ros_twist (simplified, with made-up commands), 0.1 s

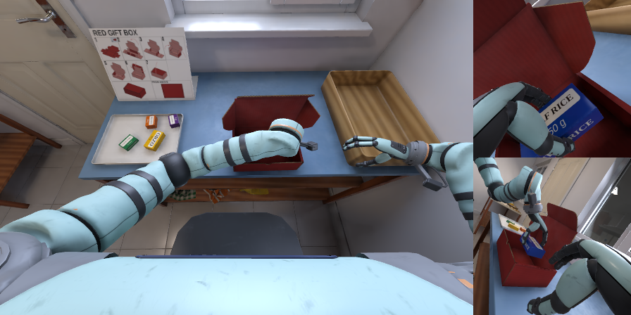R 350 -363 904, 6 54 -84, 58 67 47, 59, tips 13 3 104, 18 75 105, 4 76 105. L 428 -147 866, 1 -16 -99, -100 -2 -1, 51, tips 12 -7 104, 18 -71 105, 3 -72 105. Base. Head 0 56. Camera 129 -4 1341, 44 0 -90, 0 -100 0

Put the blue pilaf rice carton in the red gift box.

right_twist: {linear: {x: 0.000, y: 0.000, z: 0.000}, angular: {x: 0.00, y: 0.00, z: 0.00}}
right_gripper: {position: 0.059}
right_thumb: {thumb_x: 0.000, thumb_y: 0.000, thumb_z: 0.000}
right_index: {index_x: 0.000, index_y: 0.000, index_z: 0.000}
right_middle: {middle_x: 0.000, middle_y: 0.000, middle_z: 0.000}
left_twist: {linear: {x: 0.008, y: -0.018, z: 0.005}, angular: {x: 0.00, y: 0.00, z: 0.00}}
left_gripper: {position: 0.037}
left_thumb: {thumb_x: 0.000, thumb_y: 0.000, thumb_z: 0.000}
left_index: {index_x: 0.000, index_y: 0.000, index_z: 0.000}
left_middle: {middle_x: 0.000, middle_y: 0.000, middle_z: 0.000}
cmd_vel: {linear: {x: 0.000, y: 0.000}, angular: {z: 0.00}}
head: {pan: 0.00, tilt: 0.00}
